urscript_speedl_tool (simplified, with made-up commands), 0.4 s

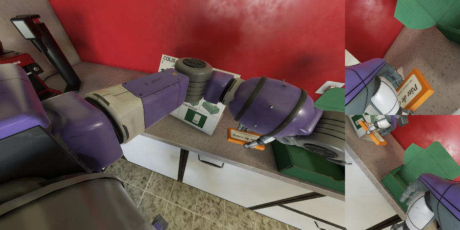R 467 342 -33, 18 98 7, 10 -9 99, 50, tips 15 14 125, 21 79 126, 4 79 125, -13 80 121. L 277 367 238, -32 94 12, -35 0 -94, 53, tips 15 -13 124, 20 -81 125, 4 -81 125, -12 -76 122. Base. Head 42 46. Camera 1385, 0 72 69, 100 0 0

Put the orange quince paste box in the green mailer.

right: speedl(in_tool([0.000, 0.000, 0.000, 0.00, 0.00, 0.00]), a=5)
right: rq_move(122)
right: set_thumb([0.000, 0.000, 0.000])
right: set_index([0.000, 0.000, 0.000])
right: set_middle([0.000, 0.000, 0.000])
right: set_ring([0.000, 0.000, 0.000])
left: speedl(in_tool([0.000, 0.000, 0.000, 0.00, 0.00, 0.00]), a=5)
left: rq_move(154)
left: set_thumb([0.000, 0.000, 0.000])
left: set_index([0.000, 0.000, 0.000])
left: set_middle([0.000, 0.000, 0.000])
left: set_ring([0.000, 0.000, 0.000])
set_base([0.066, -0.167, -0.002])
set_head([0.00, 0.00])
